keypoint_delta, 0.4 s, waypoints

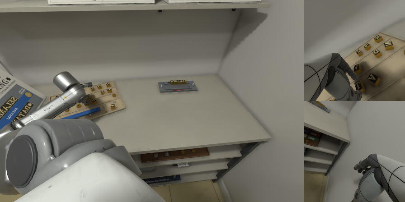R 533 462 -69, 0 100 0, 42 0 91, 104, tips 9 -10 133, 25 112 135, 6 113 135, -11 113 131. L -407 530 573, 0 100 1, 44 0 -90, 18, tips 15 -27 134, 16 -75 135, 7 -47 80, -11 -44 71. Base. Head 50 43. Camera 1373, 0 68 73, 100 0 0

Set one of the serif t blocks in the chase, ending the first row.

R500500500500500500500500500t500500500i500500500m500500500r500500500 L500513500499501505503501497t500500500i500501500m500500500r500500499 B500500500
